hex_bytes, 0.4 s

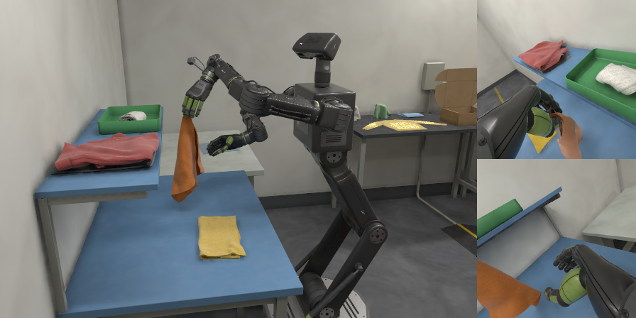R -117 545 1768, -66 38 -64, -70 0 72, 46, tips 15 16 124, 21 77 125, 4 77 125, -12 79 122, -28 80 109. L -204 338 1609, -36 93 13, 34 0 94, 0, tips 14 -43 122, 21 -57 124, 4 -58 124, -13 -55 122, -28 -56 109. Base. Camera 1574, 0 31 95, 100 1 0

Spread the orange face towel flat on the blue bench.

800800800800800800855800800800800800800800800800800800800800800800800800800800800800FFF800800800800800800800800800800800800800800800800800800
